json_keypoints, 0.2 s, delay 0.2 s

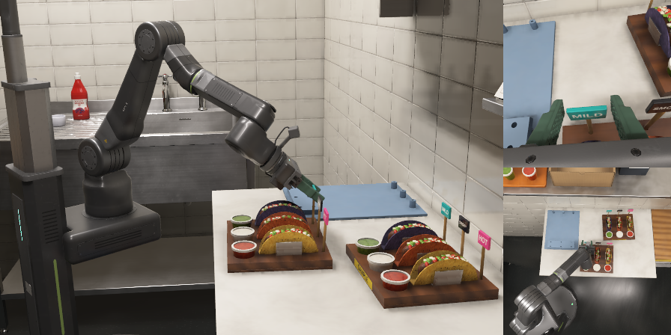R 295 -667 100, 62 -45 -64, -60 -80 -1, 54. Base. Camera -702 -1663 561, 60 75 -27, 78 -63 -2
{"arm": {"points": [220.6, -612.2, 176.8, 316.8, -636.9, 99.8, 272.4, -696.5, 99.3]}, "base": [0.0, 0.0, 0.000]}

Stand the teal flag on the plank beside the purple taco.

{"arm": {"points": [183.5, -584.4, 208.6, 291.5, -593.3, 131.5, 223.2, -685.0, 131.3]}}
